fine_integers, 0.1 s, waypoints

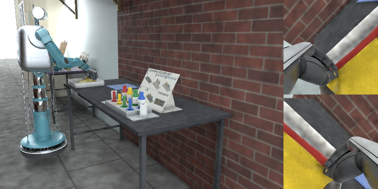R 546 -102 65, 9 0 -100, 100 -1 9, 0, tips 15 41 122, 19 57 125, 5 55 124. L 547 96 65, 9 0 -100, -100 1 -9, 0, tips 17 -45 122, 22 -58 126, 5 -53 123. Base. Camera -402 -2771 532, 49 84 -22, 87 -50 0
54608,-10190,6549,21791,21651,970,26,1533,4068,12235,1924,5667,12508,469,5520,12376,54745,9596,6530,-21632,21823,-988,0,1730,-4505,12221,2152,-5849,12556,472,-5321,12289,0,0,0

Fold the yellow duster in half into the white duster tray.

57223,-10241,5139,21889,21750,803,0,1815,6010,11365,1973,4038,11828,444,5160,12183,57430,9623,5116,-21737,21896,-811,0,1829,-6395,11320,2046,-4118,11829,472,-4921,12089,57,93,-7
